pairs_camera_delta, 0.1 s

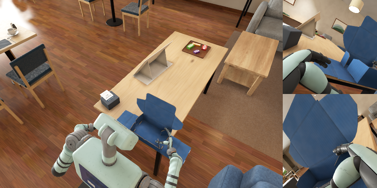R 133 289 1215, -82 -43 38, 57 -69 46, 81, tips 23 -17 98, 18 101 97, 6 103 97. L -243 252 1299, 91 42 -5, -38 77 -50, 75, tips 12 5 105, 18 -83 105, 4 -83 106. Base. Camera 1195, -1 -65 -76

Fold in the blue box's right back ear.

R: position x=+0 y=+2 z=+3 rotation rx=+0.5 ry=-0.1 rz=-0.1 thumb thumb_x=-10 thumb_y=-3 thumb_z=-2 index index_x=+0 index_y=+0 index_z=+0 middle middle_x=-2 middle_y=-1 middle_z=+0 | L: position x=+1 y=+23 z=+29 rotation rx=-8.6 ry=+1.5 rz=-1.3 grip=+1 thumb thumb_x=-1 thumb_y=+1 thumb_z=-1 index index_x=+0 index_y=+0 index_z=+0 | base forward=+0 left=+0 turn_left=+0.0
